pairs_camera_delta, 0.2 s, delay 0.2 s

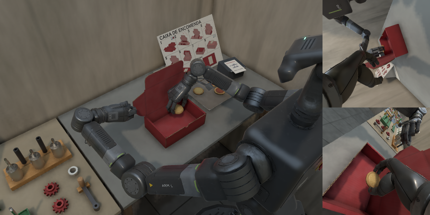R 76 3 1261, -6 65 76, -79 43 -43, 52, tips 15 9 125, 24 75 126, 6 75 125, -10 42 58, -22 41 52. L -155 7 1132, 16 -34 93, -98 -13 12, 40, tips 15 -19 124, 24 -74 125, 6 -74 125, -10 -40 66, -22 -40 59. Base. Camera 1838, 0 -71 -71

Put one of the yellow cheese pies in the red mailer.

R: position x=-55 y=+53 z=+13 rotation rx=+0.0 ry=-0.3 rz=+0.3 grip=-15 thumb thumb_x=+0 thumb_y=+7 thumb_z=+0 index index_x=-1 index_y=-2 index_z=-1 middle middle_x=+0 middle_y=-3 middle_z=-1 ring ring_x=+0 ring_y=-1 ring_z=+1 little little_x=+0 little_y=+0 little_z=+0 | L: position x=+0 y=+0 z=+0 grip=-1 thumb thumb_x=+0 thumb_y=+0 thumb_z=+0 index index_x=+0 index_y=+0 index_z=+0 middle middle_x=+0 middle_y=+0 middle_z=+0 ring ring_x=+0 ring_y=+0 ring_z=+0 little little_x=+0 little_y=+0 little_z=+0 | base forward=+0 left=+0 turn_left=+0.0
